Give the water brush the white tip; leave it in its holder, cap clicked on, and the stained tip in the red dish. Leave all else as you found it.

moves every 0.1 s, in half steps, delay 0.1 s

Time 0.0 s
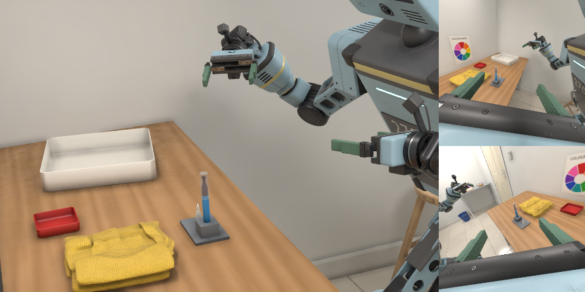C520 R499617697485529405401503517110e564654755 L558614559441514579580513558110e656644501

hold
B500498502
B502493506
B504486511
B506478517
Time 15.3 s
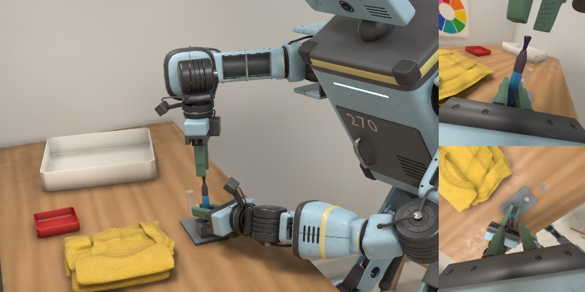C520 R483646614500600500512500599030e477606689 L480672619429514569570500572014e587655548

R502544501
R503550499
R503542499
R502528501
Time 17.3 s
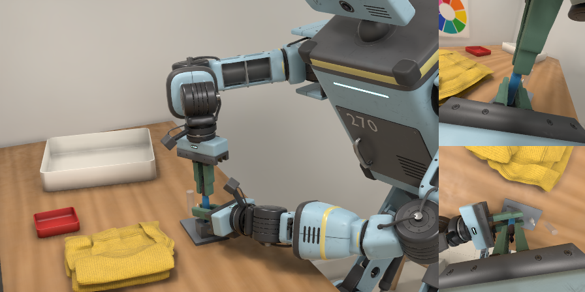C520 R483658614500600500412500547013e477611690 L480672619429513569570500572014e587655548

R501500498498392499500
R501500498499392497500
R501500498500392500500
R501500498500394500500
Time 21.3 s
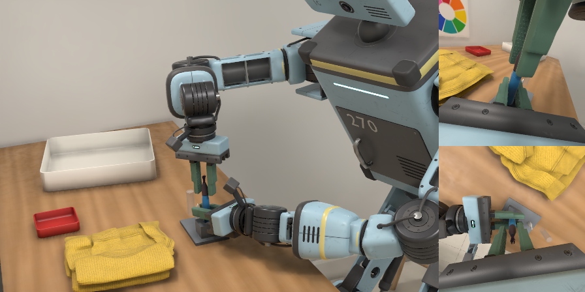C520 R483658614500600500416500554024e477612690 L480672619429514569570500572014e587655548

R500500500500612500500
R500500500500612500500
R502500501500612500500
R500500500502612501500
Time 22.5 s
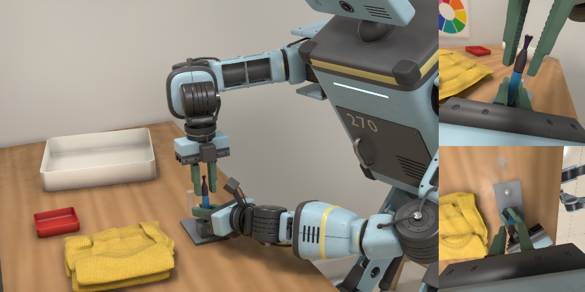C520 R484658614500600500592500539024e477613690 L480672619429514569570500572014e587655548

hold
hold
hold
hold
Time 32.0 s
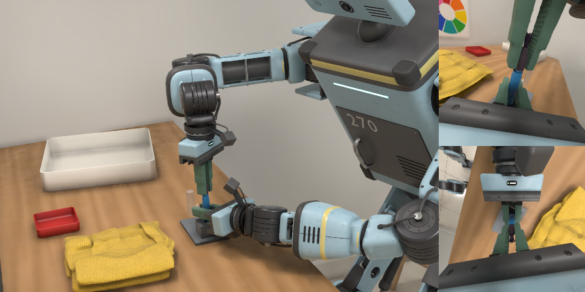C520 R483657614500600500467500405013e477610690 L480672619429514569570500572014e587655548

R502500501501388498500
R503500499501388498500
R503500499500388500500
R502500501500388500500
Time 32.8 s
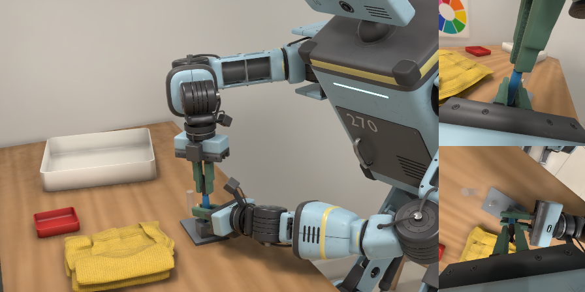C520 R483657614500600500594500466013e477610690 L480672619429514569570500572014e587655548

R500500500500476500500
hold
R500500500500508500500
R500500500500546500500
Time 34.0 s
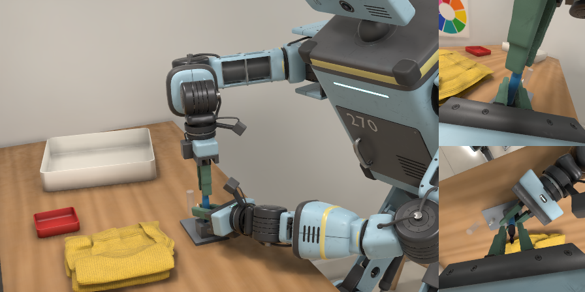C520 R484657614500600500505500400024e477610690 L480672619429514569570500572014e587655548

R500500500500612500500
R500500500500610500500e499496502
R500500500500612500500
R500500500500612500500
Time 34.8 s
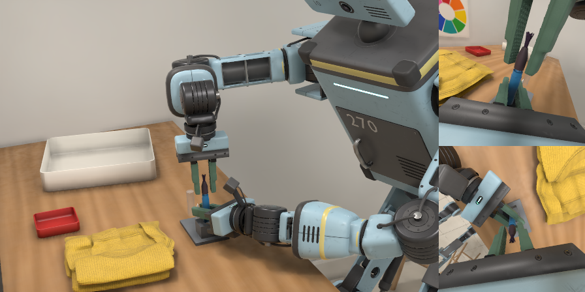C520 R484657614500600500400500493024e477611690 L479672619429514569570500572014e587655548

R500500500500612500500e500494500
R500500500502612501500
R500500500502612501500
R500500500500612500500
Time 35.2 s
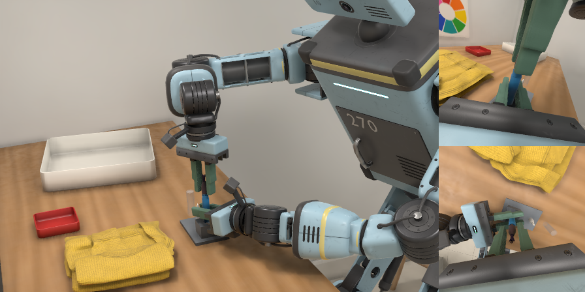C520 R484657614500600500435500576024e477611690 L480672619429514569570500572014e587655548

R500500500500612500500
R500500500500614500500
R500500500500612500500
R500500500500612500500
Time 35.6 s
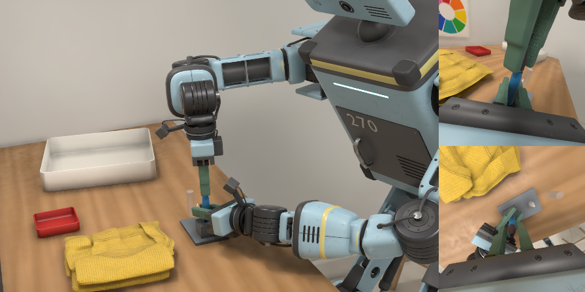C520 R484657614500600500513500599024e477612690 L480672619429514569570500572014e587655548

R500500500502612501500e500496500
R500500500502612501500
R500500500500604500500
R500500500500566500500
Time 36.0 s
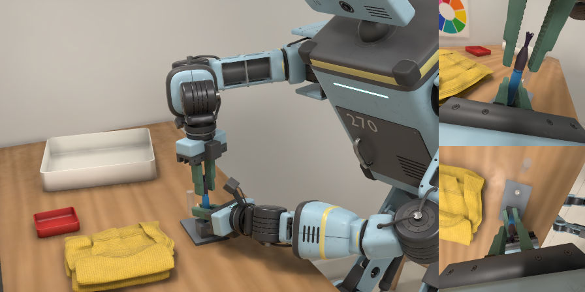C520 R483657614500600500576500566024e477611690 L480672619429514569570500572014e587655548

R500500500500524500500
hold
R500500500500500500476
hold
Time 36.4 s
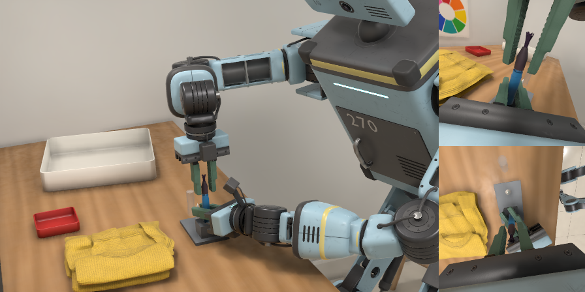C520 R484657614500600500591500541023e477612690 L480672619429514569570500572014e587655548

hold
hold
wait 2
R500500500500454500500
R500500500500410500500
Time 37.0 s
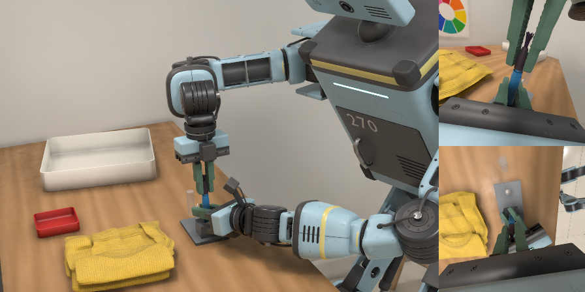C520 R483657614500600500590500544013e477612690 L480672619429514569570500572014e587655548

R500500500500392500500
R500500500500390500500
R500500500500388500500
R500500500500390500500e499492502
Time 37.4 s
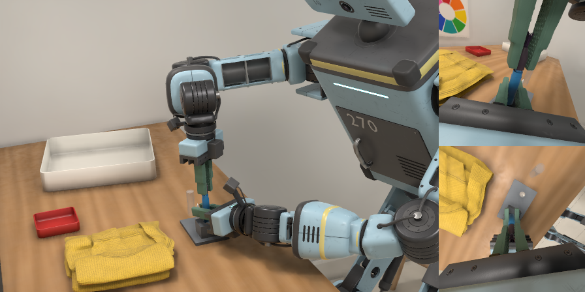C520 R484657614500600500541500591013e477612690 L479672619429514569570500572014e587655548

R500500500500392500500
R500500500498390499500
R500500500498390499500
R500500500500392500500
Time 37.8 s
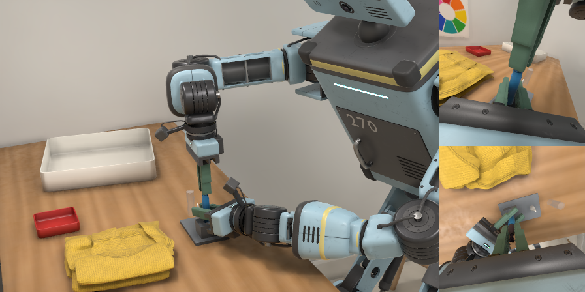C520 R484657614500600500453500588013e477611690 L479672619429514569570500572014e587655548

R500500500500390500500
R501500498498390499500
R500500500498390499500
R501500498500390500500e500492500
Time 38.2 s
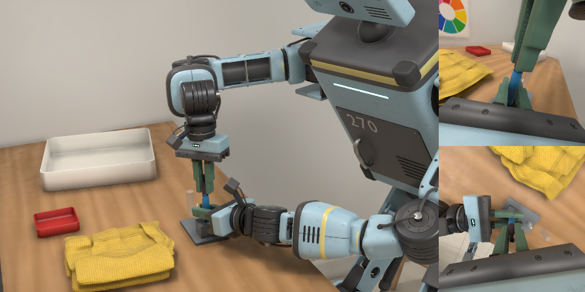C520 R483657614500600500403500526013e477611690 L480672619429514569570500572014e587655548

R501500498500390500500
R501500498500390500500
R500500500499390497500
R500500500499398497500
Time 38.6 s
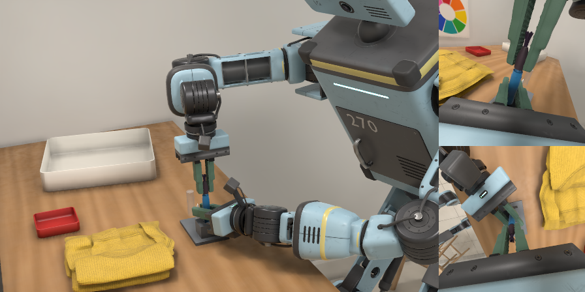C520 R483657614499600500415500448013e477610690 L480672619429513569570500572014e587655548

R500494500500436500500
R500488500500476500500
R503488499500496500500
R500492500
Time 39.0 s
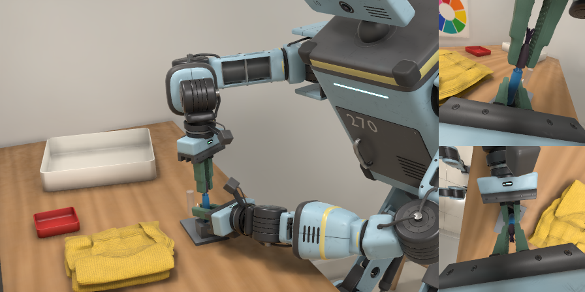C520 R483656614500600500441500419013e477610690 L480672619429514569570500572014e587655548

hold
hold
hold
R500486500
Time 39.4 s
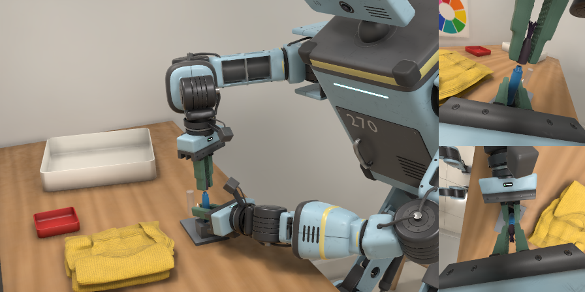C520 R484655614500600500441500419013e477609690 L479672619429514569570500572014e587655548

R500472500
R493464501500502500500
R484466505497504501500
R466476509493512501500
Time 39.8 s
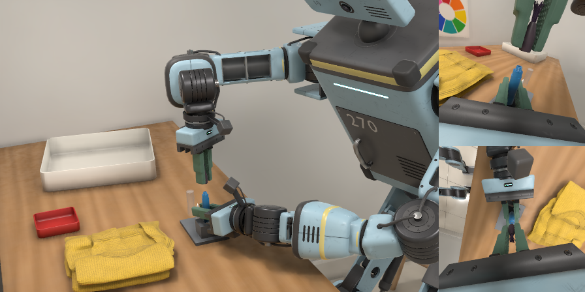C520 R483650614500600500441500420013e477607689 L480672619429514569570500572014e587655548

R449486512489522499500
R431492516485528499500
R418492519482532500500
R418494519482534500500
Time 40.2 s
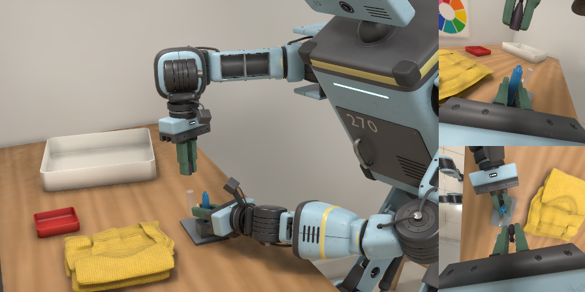C520 R470646617499600491428493431013e476607698 L480672619429514569570500572014e587655548

R424496517482534500500
R428496517482534500500e499500538
R434496515482534500500
R442496513483532502500
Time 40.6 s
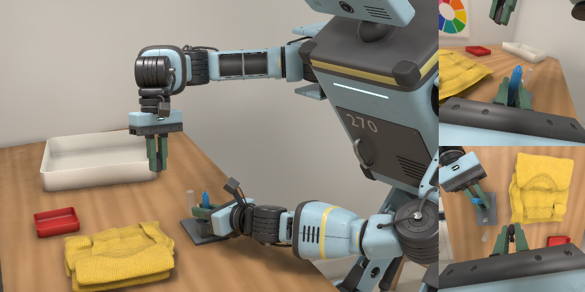C520 R454644621496597478413486453013e476608706 L479672619429514569570500572014e587655548

R445500510483532502500
R445500510482534500500
R444502512480534499500
R446504513482534500500
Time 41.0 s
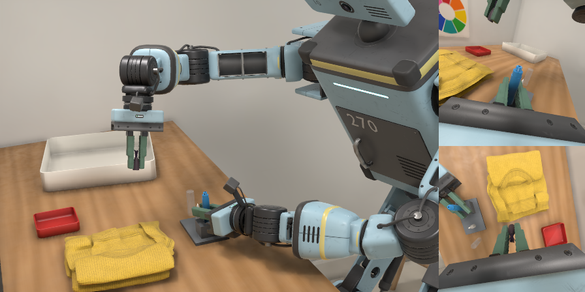C520 R442644623489594467404481478013e476610712 L480672619429514569570500572014e587655548

R446506513482534500500
R447508511482534500500
R446510513481534502500
R446514513482534500500
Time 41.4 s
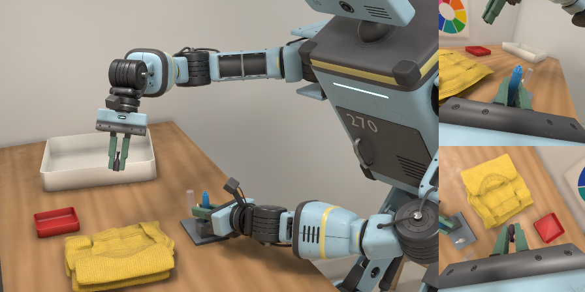C520 R432646626481590460402480502013e476612715 L480672619429514569570500572014e587655548

R446516513482532500500
R444518512482534500500
R443520514482534500500
R445522515484534501500
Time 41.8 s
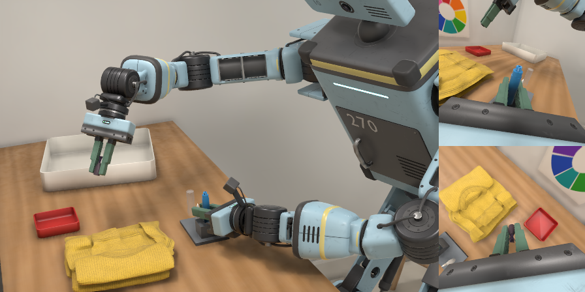C520 R419649629469583454407483532013e477616718 L480672619429514569570500572014e587655548

R445524515484534501500
R446526513481534502500
R445530515481534502500
R444530516482532500500
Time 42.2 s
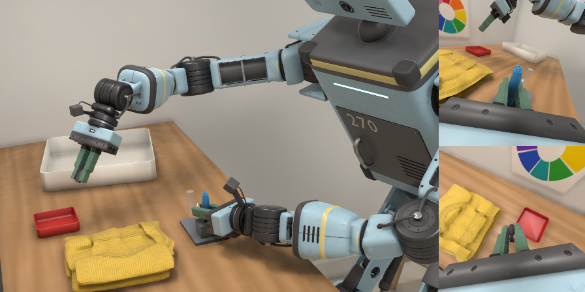C520 R407655632457577453418489557013e478620719 L480672619429514569570500572014e587655548

R447530515482532500500
R454528515484530501500
R462522512488524501500
R474516507493516501500
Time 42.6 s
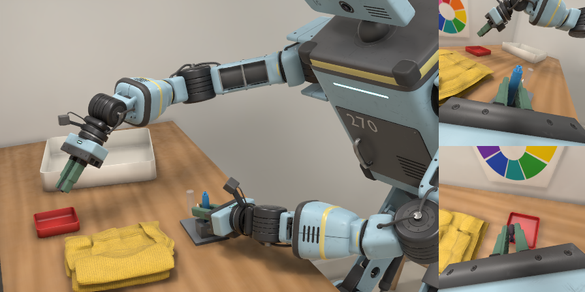C520 R396661636446571455433498575013e478624717 L479672619429514569570500572014e587655548

R485510503496510500500
R492504503
R497502501497502501500
hold
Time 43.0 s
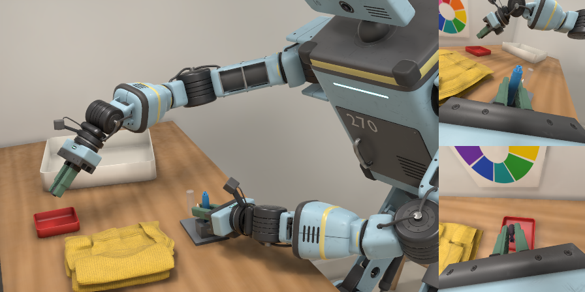C520 R393663637444570456438500579013e478625716 L479672619429514569570500572014e587655548

R499500502
hold
hold
R496514498
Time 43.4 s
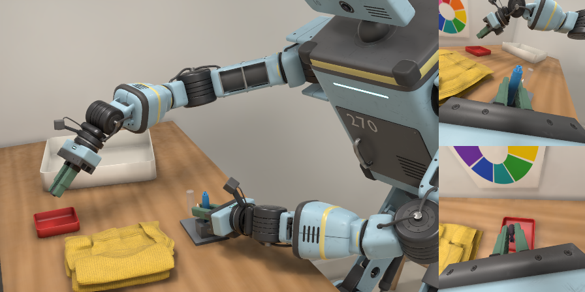C520 R393663637443569456439500579013e478625716 L480672619429514569570500572014e587655548

R491530495
R486548493
R482558491
R483558494
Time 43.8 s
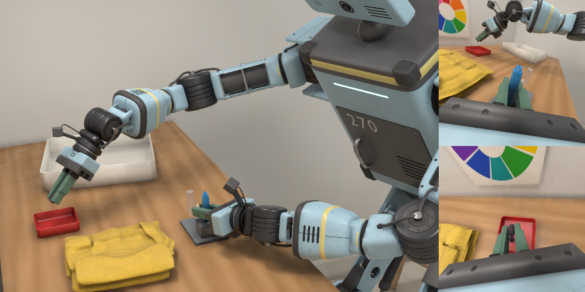C520 R391669636443569456439500579013e478627713 L480672619429514569570500572014e587655548

R488550494
R492536494
R496526495
R496514498
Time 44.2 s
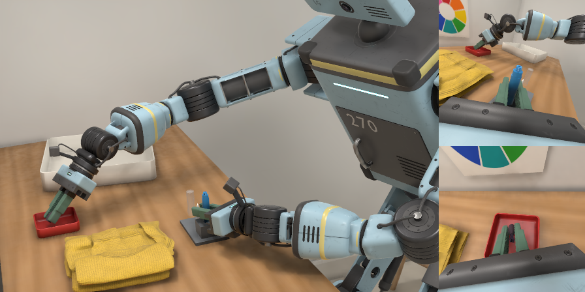C520 R388680634443569456439500579013e479632706 L479672619429514569570500572014e587655548

R498506499500500500517
R500502500
hold
hold
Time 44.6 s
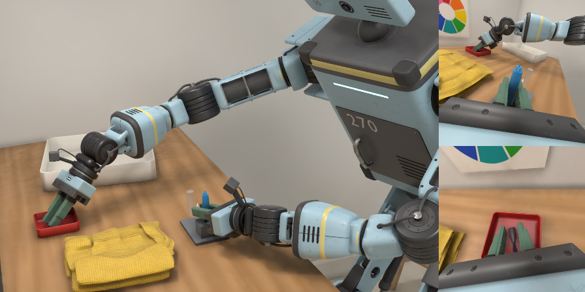C520 R388682634443569456439500579030e479633705 L480672619429514569570500572014e587655548

hold
hold
hold
hold
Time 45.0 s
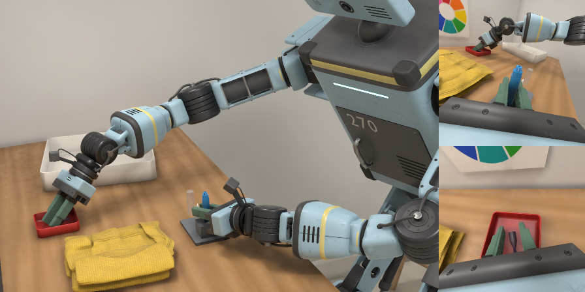C520 R388682634443569456439500579030e479633705 L480672619429514569570500572014e587655548

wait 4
R502488501503500499500
R505472503503498499500e492478512
R509446505505494498500
R514432507506492496500
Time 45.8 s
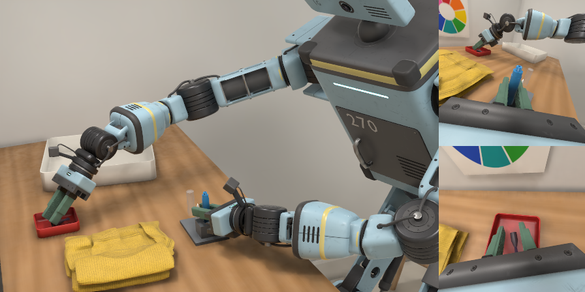C520 R388678634444570456438499578030e479630706 L479672619429514569570500572014e587655548

R521434507506492496500
R529450506506490496500
R539458502511486497500
R554462501516480495500
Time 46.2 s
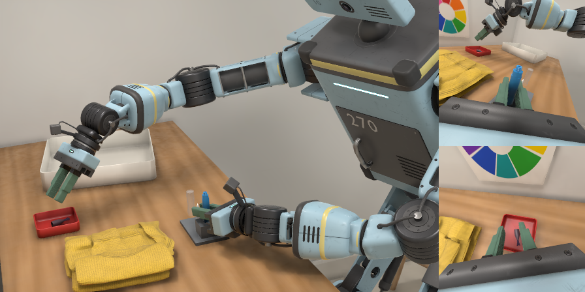C520 R395664636450575456431496572030e477623714 L479672619429514569570500572014e587655548

R570462500519474494500
R582464502520472492500
R591468502521472490500
R594472501522472491500
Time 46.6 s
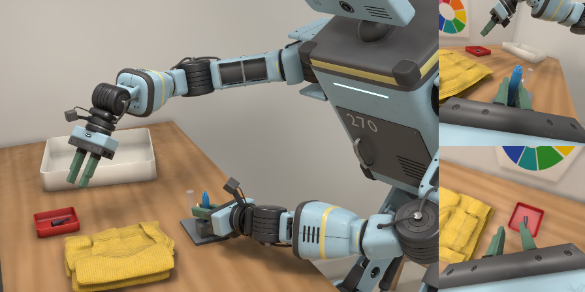C520 R409656636460582459420491559030e477619719 L480672619429514569570500572014e587655548

R591476502522472491500
R593482503523470490500
R591488502522470489500
R591494502521470490500
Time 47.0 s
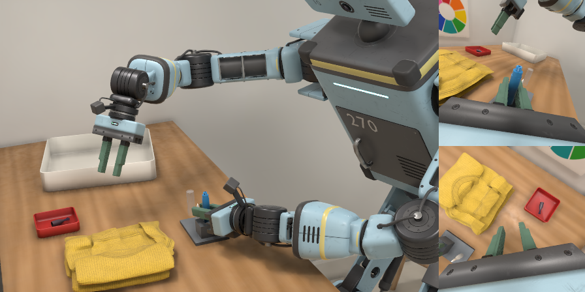C520 R432651636476591467407488536030e478614723 L480672619429514569570500572014e587655548

R591500502522470491500
R590506504522472491500
R591510502522472491500e497488492
R593514503522472491500
